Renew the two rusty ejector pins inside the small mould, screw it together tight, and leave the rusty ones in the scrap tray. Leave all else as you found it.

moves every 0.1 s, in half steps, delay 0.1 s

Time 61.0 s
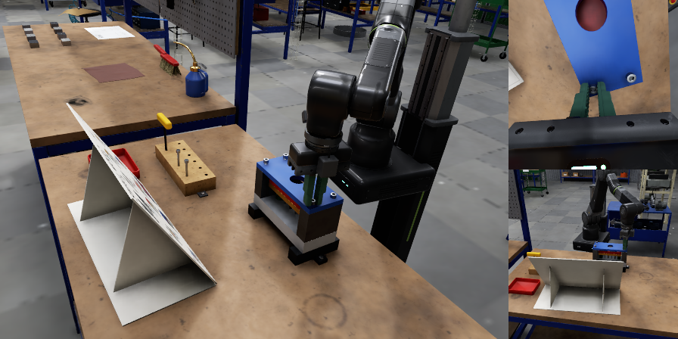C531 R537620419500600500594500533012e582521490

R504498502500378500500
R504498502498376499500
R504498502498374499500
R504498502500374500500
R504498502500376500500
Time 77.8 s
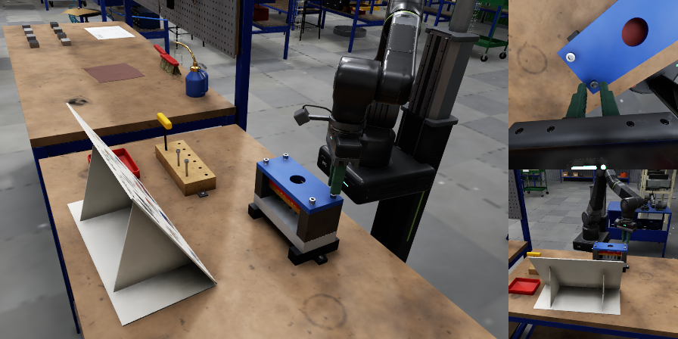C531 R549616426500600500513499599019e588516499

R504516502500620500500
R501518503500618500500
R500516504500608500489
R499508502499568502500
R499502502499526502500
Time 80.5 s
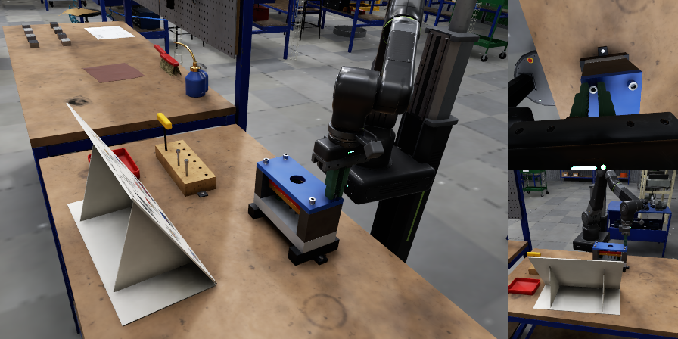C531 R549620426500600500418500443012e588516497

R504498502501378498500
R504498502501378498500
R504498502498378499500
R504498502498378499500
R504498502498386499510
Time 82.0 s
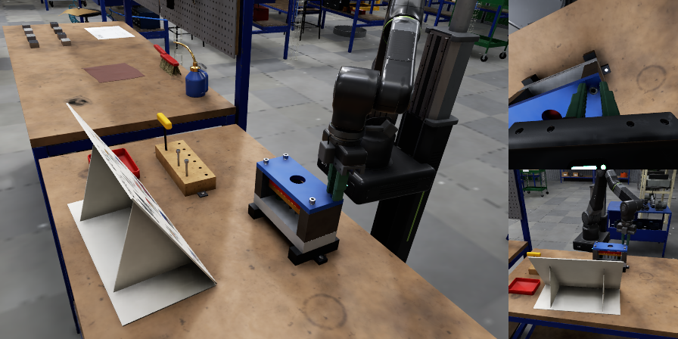C531 R550620426500600500503500400019e588516498

R501500503500622500500
R501498503500622500500
R501498503500622500500
R501498503500622500500
R501500503500622500500
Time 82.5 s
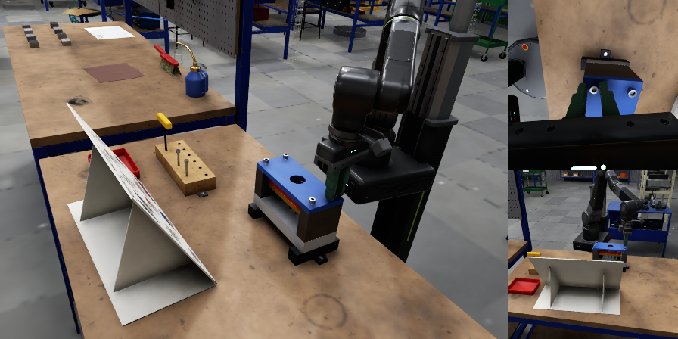C531 R550620426500600500417500445019e588516498

R501498503500622500500
R499498502501622498500
R499498502501622498500
R501500503500622500500
R501500503500622500500
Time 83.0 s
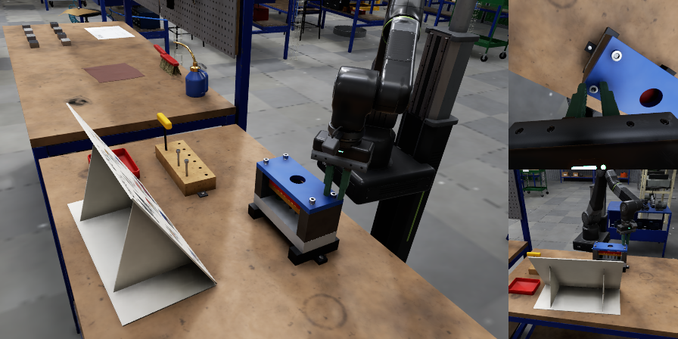C531 R550620426500600500414500551019e588516497

R501498503500622500500
R499498502500622500500
R502498501500622500500
R501500503500622500500
R501500503500622500500
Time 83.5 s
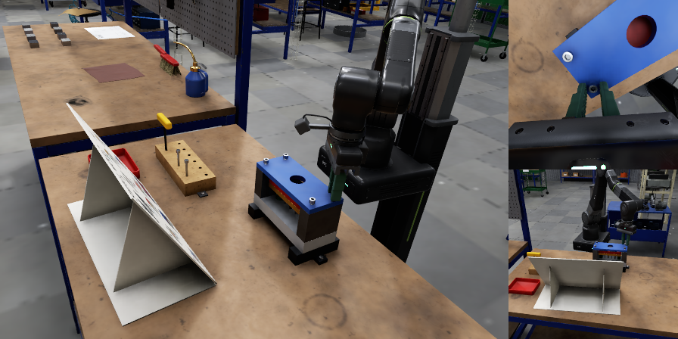C531 R550620426500600500508500600019e588516497

R499498502500622500500
R501498503500622500500
R501498503500614500489
R501498503500574500500
hold
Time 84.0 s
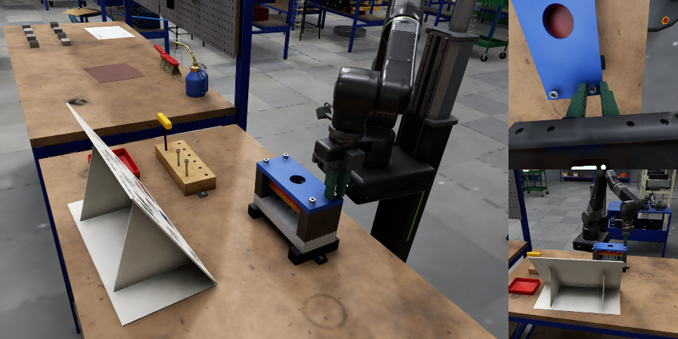C531 R550620426500600500591500541019e588516497

hold
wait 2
R503500504500500500500
hold
hold
R503500504500450500500
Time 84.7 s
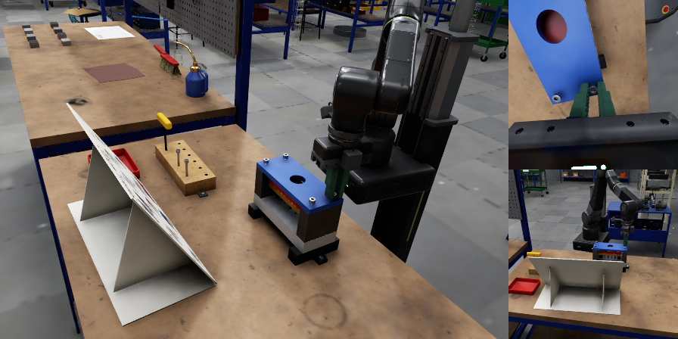C531 R549620426500600500593500536012e588516497

R503500504500400500500
R503500504500378500500
R503500504500376500500
R503500504500376500500
R503498504501376498500
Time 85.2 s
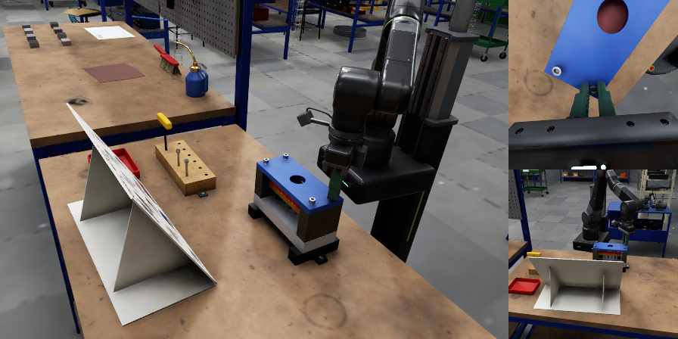C531 R549620426500600500529500596012e588516497

R503498504501376498500
R503498504500376500500
R503500504500376500500
R503500504500376500500
R504500502501376498500
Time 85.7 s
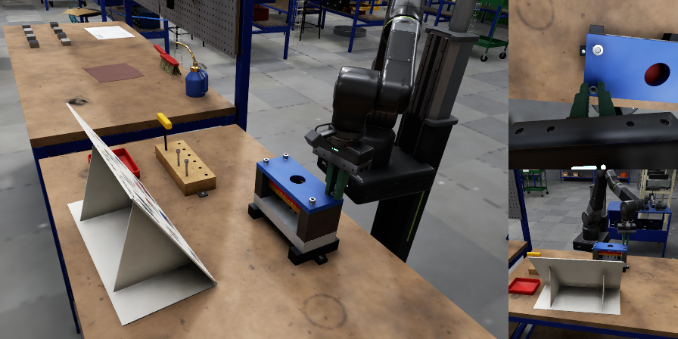C531 R549620426500600500426500567012e588516498

R504500502501376498500
R504500502500378500500
R504500502498378499500
R504500502498376499500
R504500502500376500500
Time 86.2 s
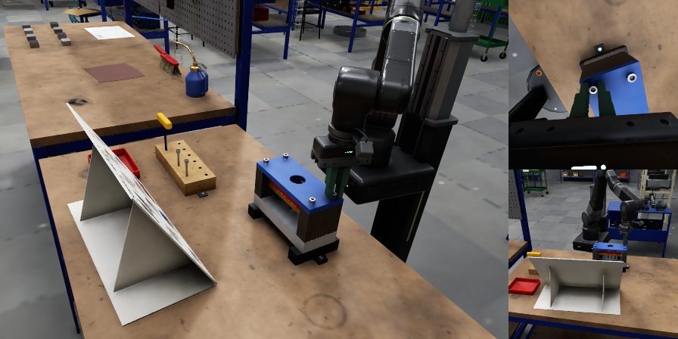C531 R549620426500600500407500463012e588516497

R504498502500376500500
R504498502500376500500
R503498504500376500500
R503498504501378498500
R503498504501378498500
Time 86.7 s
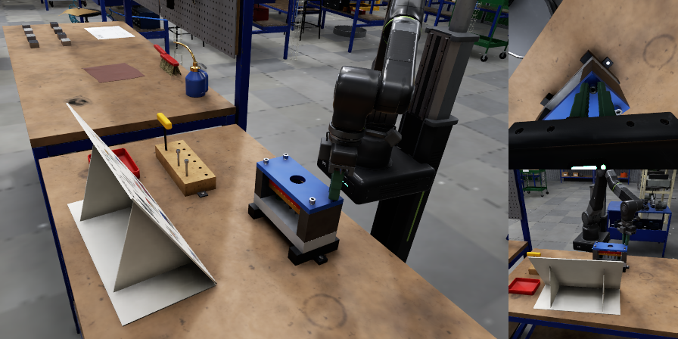C531 R549620426499600500494500400012e588516497

R503498504498384499510
R503498504498426499507
R504500502500472500500
hold
R499498502500508500500
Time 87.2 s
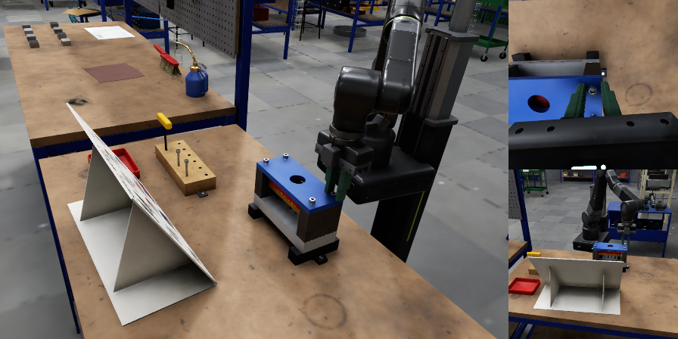C531 R550620426500600500557500418019e588516497

R498498504498550499500
R501498503498594499500
R501498503500618500500
R501498503500622500500
R499500502500622500500
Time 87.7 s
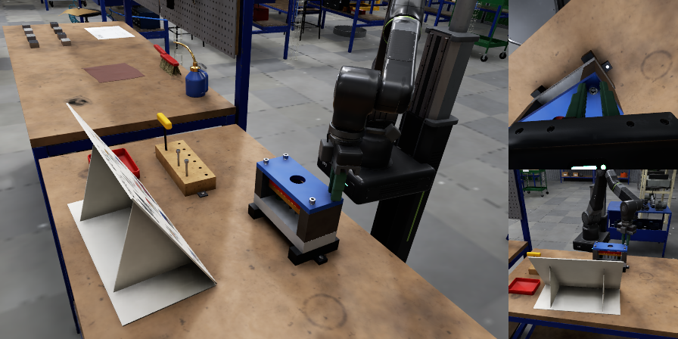C531 R550620426500600500480500402019e588516498

R501498503500622500500
R501498503501622498500
R501498503501622498500
R499500502500622500500
R499500502500622500500
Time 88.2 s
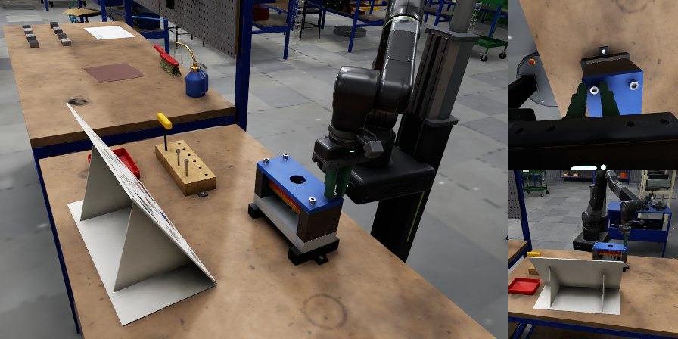C531 R550620426500600500406500465019e588516498

R501498503500622500500
R501498503500622500500
R501498503500622500500
R501500503500622500500
R501500503500622500500
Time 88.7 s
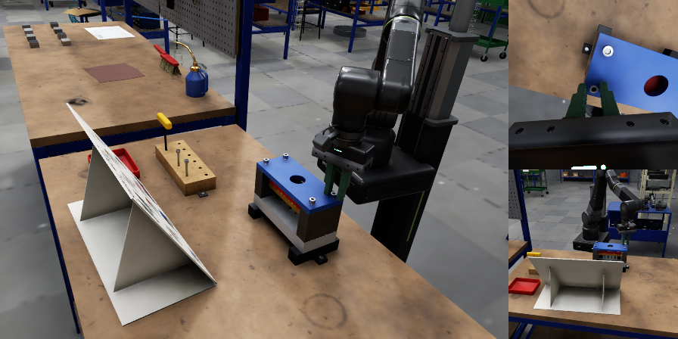C531 R550620426500600500436500576019e588516498

R501498503500622500500
R499498502500622500500
R499498502500622500500
R501500503500622500500
R501498503500622500500
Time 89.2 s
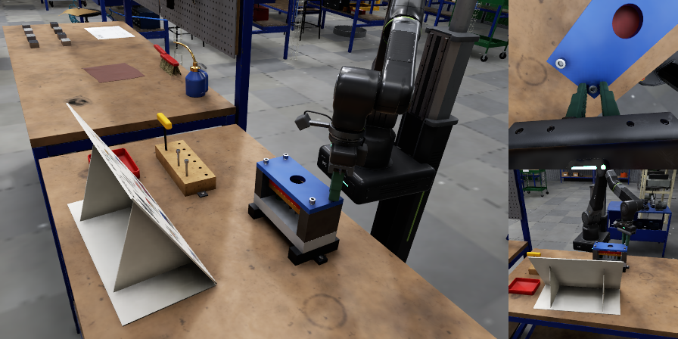C531 R550620426500600500541500591019e588516497

R501498503500622500500
R499498502500614500489
R501500503500574500500
hold
hold
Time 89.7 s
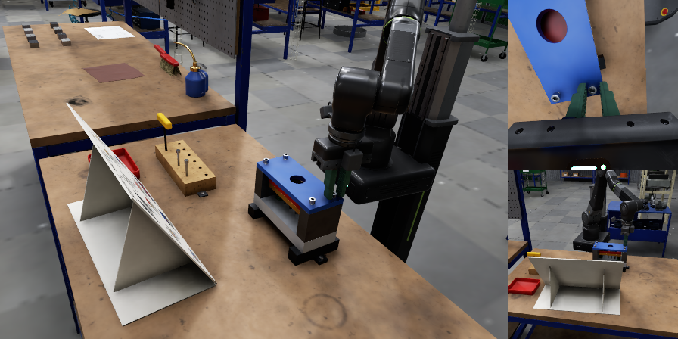C531 R550620426500600501593499537018e588516497

hold
R503498504499500502500
R503498504500500500495
hold
hold
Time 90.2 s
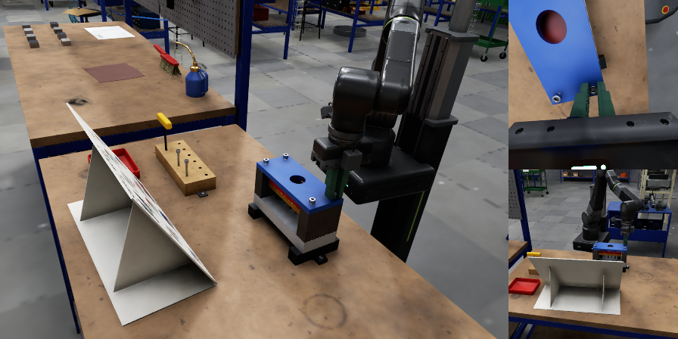C531 R549620426500600500593500536012e588516497

R504498502498450499500
R504498502498400499500
R504498502500378500500
R503498504500376500500
R503498504500376500500
